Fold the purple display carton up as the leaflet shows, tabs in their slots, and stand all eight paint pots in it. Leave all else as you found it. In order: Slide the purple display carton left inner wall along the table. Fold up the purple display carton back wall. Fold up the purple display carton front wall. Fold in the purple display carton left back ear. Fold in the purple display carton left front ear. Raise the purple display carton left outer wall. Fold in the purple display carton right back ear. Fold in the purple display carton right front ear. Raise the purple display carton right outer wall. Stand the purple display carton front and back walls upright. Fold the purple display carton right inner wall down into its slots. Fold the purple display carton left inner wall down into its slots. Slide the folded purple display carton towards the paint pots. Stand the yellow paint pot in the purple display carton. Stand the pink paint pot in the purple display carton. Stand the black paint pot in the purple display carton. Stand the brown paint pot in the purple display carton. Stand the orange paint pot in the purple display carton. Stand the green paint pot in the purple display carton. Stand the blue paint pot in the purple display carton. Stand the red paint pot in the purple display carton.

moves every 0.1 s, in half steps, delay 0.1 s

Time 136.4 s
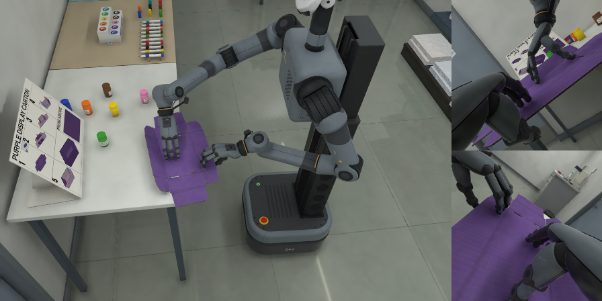C549 R452792508507600494511493401096t517483619i529606623m506608625r482607621e505744597 L489796491444582488580557516047t517485624i526422625m506421624r485422621e617768465

Rt499500500m500489502 L475476494
L488460497500500498500
Rt498500500 L486452497502500490500
L477454495504500484500t500496500
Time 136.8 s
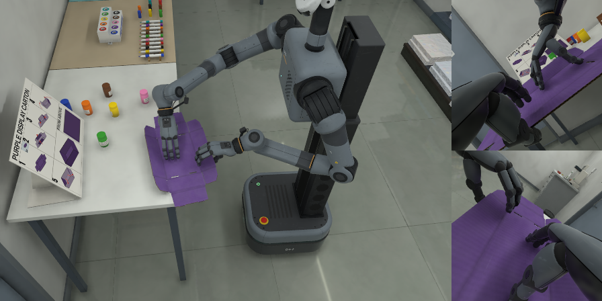C549 R452792508507600494510493401096t517483618i529606623m506608625r482607621e505744597 L485790489445583489581556516051t517489624i526422625m506421624r485422621e613770465

L467458492505500479500t500494500
Rm500489502 L459462491503500476500t500492500
L455472492503502476500t500491499
R500524510 L451478491503502476500
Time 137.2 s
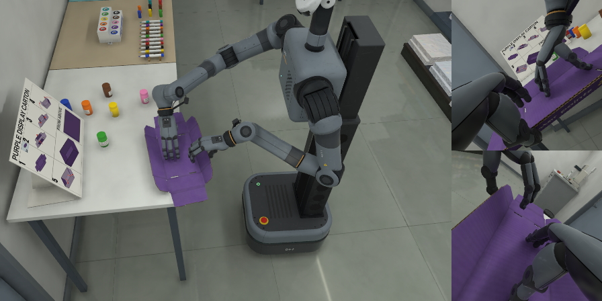C549 R452792508507600494510493401096t517482618i529606623m506608624r482607621e505744597 L479782488458591492589542518052t517490624i526422625m506421624r485422621e602775464

L447486490503500478500t500489499
L447494490504500481500t501488499
L447502488503500486500t501487499
Rt498501500 L458504488t502486499
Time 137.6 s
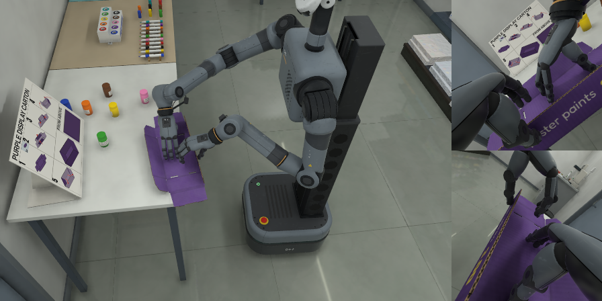C549 R451792508506600494510493401096t517482618i529606623m506608624r482607621e505744597 L469781485472596495594528519051t516489623i526422625m506421624r485422621e584778465

L498498500500500502500t502486499
Rm500488502 L540488511498500510500
L557484511498498510500e563494494
Rt498501501 L552482506499496504500t501496500
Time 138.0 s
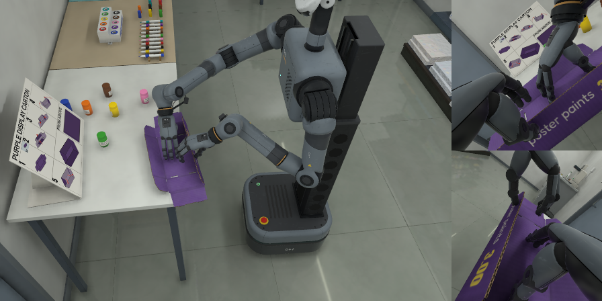C549 R451792508507600494510493401096t517483618i529606623m506608624r482607621e505744597 L472779486470595494593531518041t517479623i526422625m506421624r485422621e584778465

L533476497501496488500t500499500
R502524509 L517474488503494476500t500501500
L486482464505494477500t499504500
L457494439504496481500t499507501
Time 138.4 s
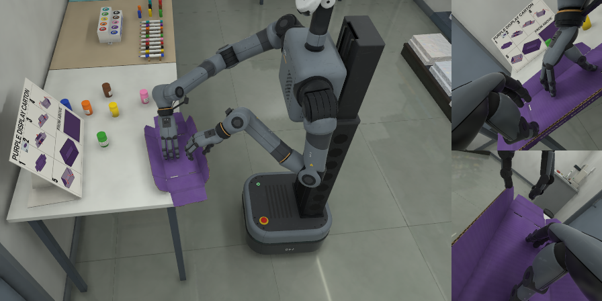C549 R451792508507600494510493401096t516482619i529606623m506607624r482607621e505744597 L479774485479598495595522522040t518478623i526422625m506421624r485422621e586778466

L443498425504496482500
L439500424504496484500t500504500
R502524509 L439500424504496484500t500502500
L441500427503496486500
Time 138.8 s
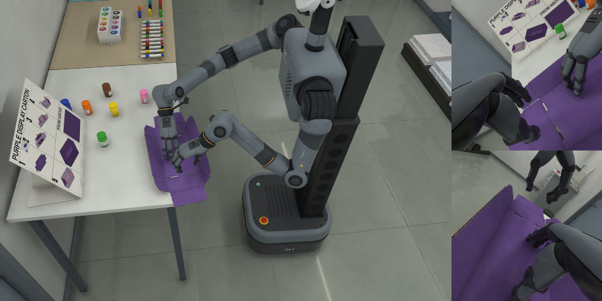C549 R451792508506600494510493401096t516482618i529606623m506607624r482607621e505744597 L468774469492600498596509526046t517484624i526422625m506421624r485422621e571777464

L436504430503496488500
L433512435502498490500
L428520447
L430526457
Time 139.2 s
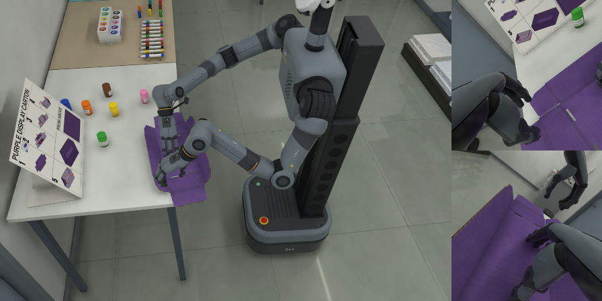C549 R451792508506600494510493401096t516482618i529606623m506607624r482607621e505744597 L455775454501600501596499527047t517485624i526422625m506421624r485422621e556773459

L454518475
L481508492
Rm500488503
hold
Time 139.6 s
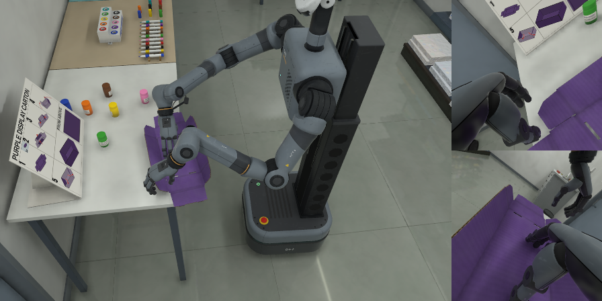C549 R451792508506600494510493401096t516482618i529606623m506607624r482607621e505744597 L447778450500600501596499527047t517485624i526422625m506421624r485422621e550770457

hold
hold
L496504501
L494506501
hold
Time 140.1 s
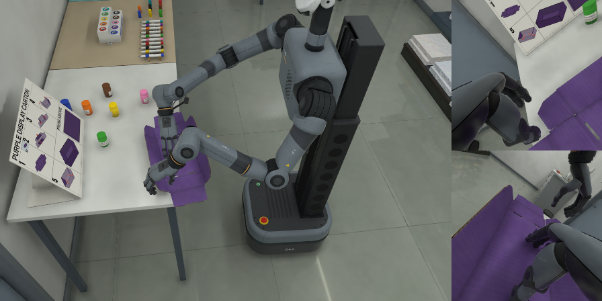C549 R451792508506600494510493401096t516482618i529606623m506607625r482607621e505744597 L447778450500600500596500528047t517485624i526422625m506421624r485422621e550770457

hold
Rt499501500m500488502
hold
L498526502
L495566503
L508576508
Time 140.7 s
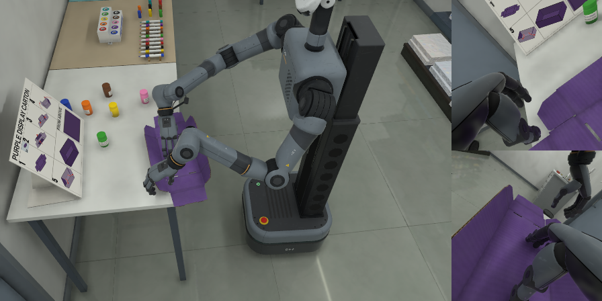C549 R451792508506600494510493401096t516482618i529606623m506607625r482607621e505744597 L447780450500600500596500528047t517485624i526422625m506421624r485422621e551771458

L533548516
Rm500489502 L553516520
L559504520
L553500527
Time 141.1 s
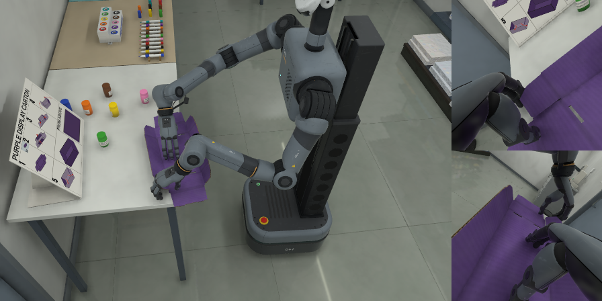C549 R451792508507600493510493401096t516482618i529606623m506607625r482607621e505744597 L453790453499600500596500528047t517485624i526421625m506421624r485422621e560774460

L539492538
R502524511 L523488550
L507488559
Rm500489502 L494492562i500501500e485498501
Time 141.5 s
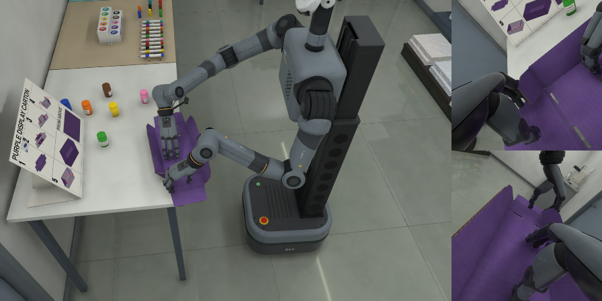C549 R451792508506600494510493401096t516482618i529606623m506607625r482607621e505744597 L463788462499600500596501528047t517485624i526421625m506421624r485422621e567777465

Rt499501501 L482500561i500501500e477492482
L471512553i500501500e471492491
L464524541
L467524529
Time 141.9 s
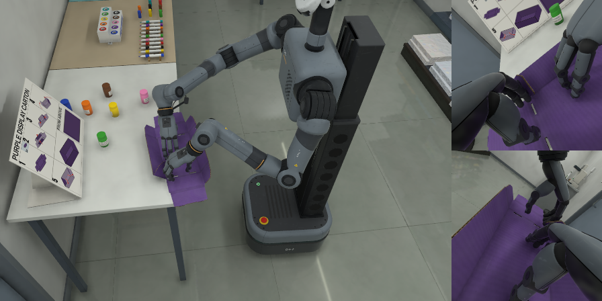C549 R451792508506600494510493401096t516482618i529606623m506607625r482607621e505744597 L460788473500600500596500528047t517485624i526422625m506421624r485422621e563776463

L482514514
L511488507
L540454511
L557434511i500498500
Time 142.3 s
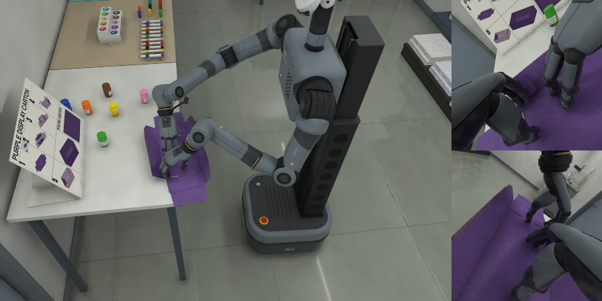C549 R451792508507600494510493401096t516482619i529606623m506607625r482607621e505744597 L457790477500600500596500528046t517485624i526423625m506421624r485422621e561776465

R502524509 L561428502498500502500
L559438477496500509500i500499500
L553456447494500517500e569506487
L552484424493500523500e600504484
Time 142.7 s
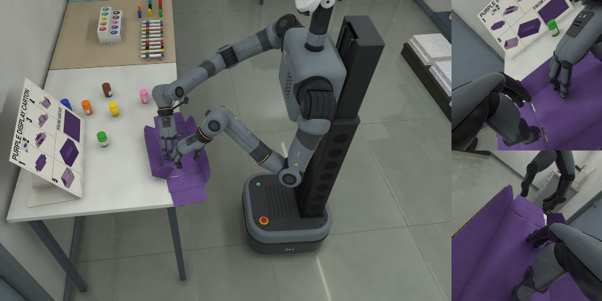C549 R451792508507600494510493401096t516482619i529606623m506607624r482607621e505744597 L470775477496600499596505528047t517485624i526422625m506421624r485422621e568777464

L557508415492500527500
L559522415491500529500
Rt500502500 L559526415491500529500
L546520435493500521500
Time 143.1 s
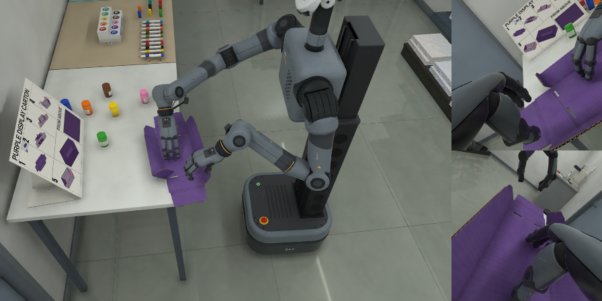C549 R451792508507600494510493401096t516482619i529606623m506607624r482607621e505744597 L482775460477597494593524527047t517485624i526422625m506421624r485422621e594776461

L522510468
L501504494500498502500
hold
hold
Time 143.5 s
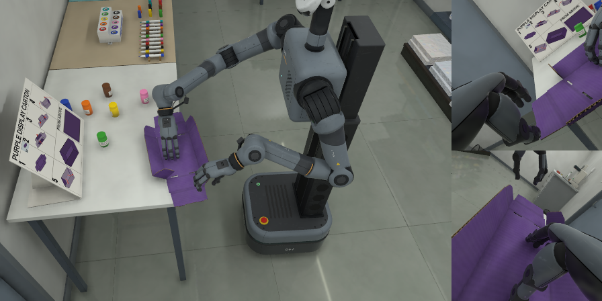C549 R451792508506600494510493401096t517482618i529606623m506607624r482607621e505744597 L488777451467594491590534526047t517485624i526422625m506421624r485422621e609771462

R502514509t499501501 L488544499
R502506509 L481580502
R501506506 L483580502
L486556499
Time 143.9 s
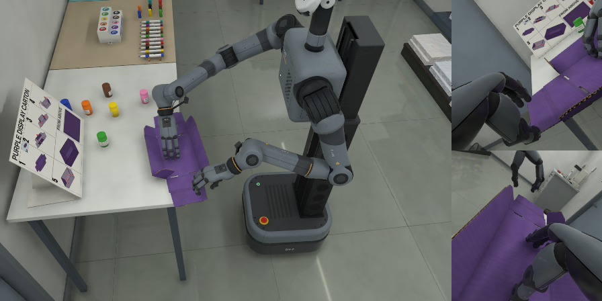C549 R452791508507600495510494401096t516483619i529606623m506606625r482607621e505744597 L486785451468594491590534526047t517485624i526422625m506421624r485422621e609772464

Rt501502502m500492501 L477530495
Rt501503503m500494501 L463508490
L458500488
Rm500498501 L456500488
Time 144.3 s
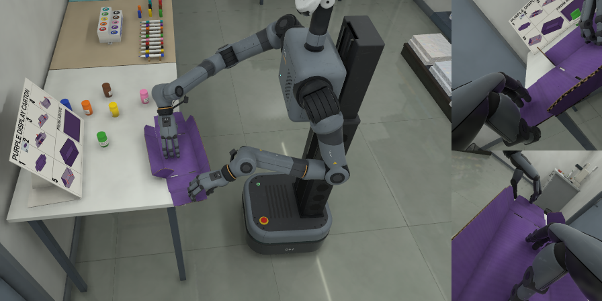C549 R452791509507600495510494401096t516485621i529606623m506601625r482607621e505743597 L481793450467594491590534526048t517486624i526422625m506421624r485422621e605773465

Rt500502501m500499501 L456500488
Rm500501500 L463496490t501497500
R503514503m500502500 L501474506501500496500
R503516503m500503500 L540448524502500490500t502496500
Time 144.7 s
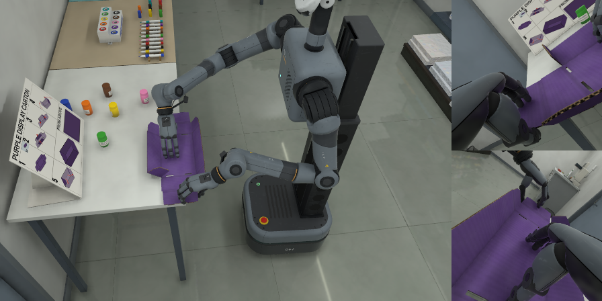C549 R451791509507600495510495401096t517487622i529606623m506601626r482607621e505743597 L472793448468594491590534526050t516488624i526422625m506421624r485422621e596775462

R503520503m500504500 L549428536504500481500t501495500i500502500m500501500r500504500
R504526501m500505500 L539426538509500471500t500499500i500501500r500499500
R504528501t499501500m500505500 L519454523507500479500t500501500i500499500r500499500
Rm500506500 Li500499500
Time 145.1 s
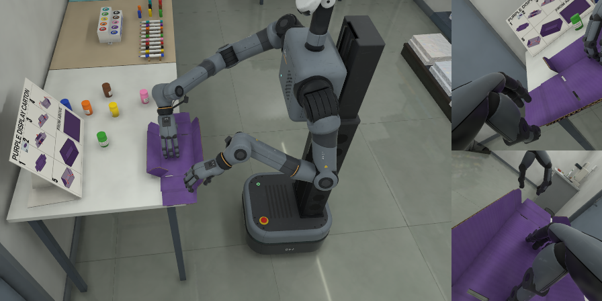C549 R451791509507600495510495401096t517487622i529606623m506602625r482607621e505743597 L481779454479598494594522527045t517483624i526423625m506422624r485424621e594775460

Rm500507500
Rm500508500
Rm500509500
Rm500509500 L496502499
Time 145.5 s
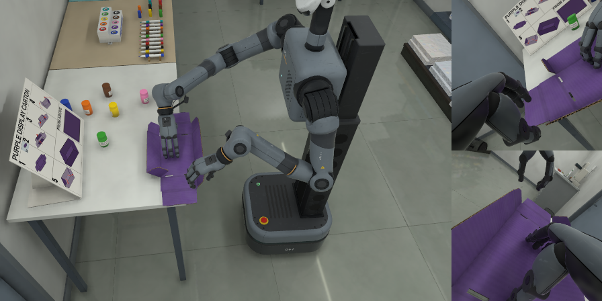C549 R451791509506600495510495401096t517486621i529606623m506603625r482607621e505743597 L482777456483598495594518527047t517485624i526422625m506422624r485422621e592776459

Rm500507500
R502526502t500503501
L497502497
Rm500502500
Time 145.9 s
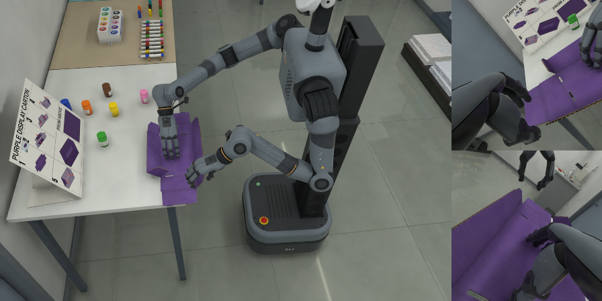C549 R451792509506600496510495401096t517486621i529606623m506610624r482607621e505743597 L482777455483598495594518528047t517485624i526422625m506422624r485422621e592776459

Rt500504501m500501500 L496502499
hold
R501524504m500499500 L494502501500502498500
Rt500505502
Rm500498500
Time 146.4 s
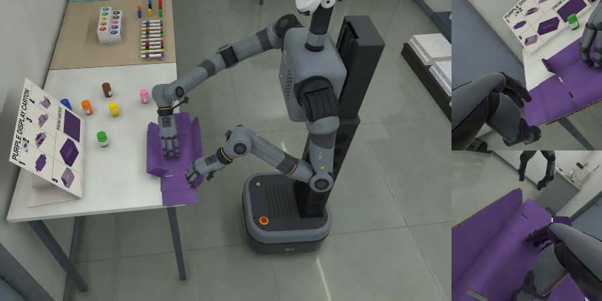C549 R451792509507600496510496401096t517486621i529606623m506611624r482607621e505743597 L482777455483598495595517527047t517485624i526422625m506422624r485422621e591776459

Rt500506501m500497501
R501524504
Rm500496502 L499502504501502496500
Rt500507502m500495502 L502504517501512486500
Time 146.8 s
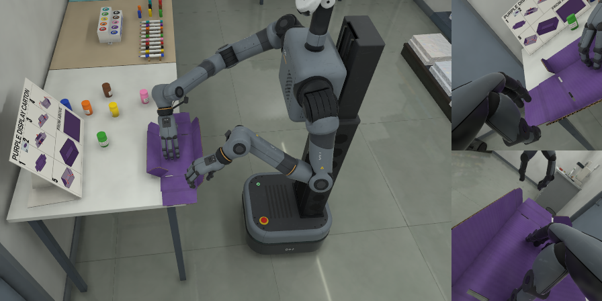C549 R451792509507600497510496401096t517486621i529606623m506611623r482607621e505743596 L482777455483599496595517527047t517485624i526422625m506422624r485422621e591776459

R502524502t500507502m500494502 L504506526503520478500e471496475
Rt501508502m500493502 L504514526505522477500
R502524502m500492502 L504532519504518481500
Rm500492502 L500566510
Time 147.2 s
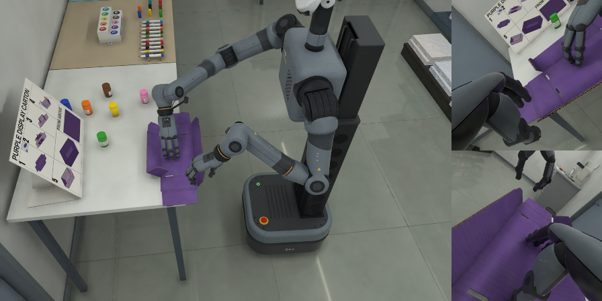C549 R451792509507600497510496401096t517486621i529606623m506611624r482607621e505743596 L484778460496600499599504516047t517485624i526422625m506422624r485422621e587775455

Rt500507501m500491502 L487578501
Rt500506501m500490502 L460550497
Rt500505501m500489502 L435518495
Rm500488502 L428504494
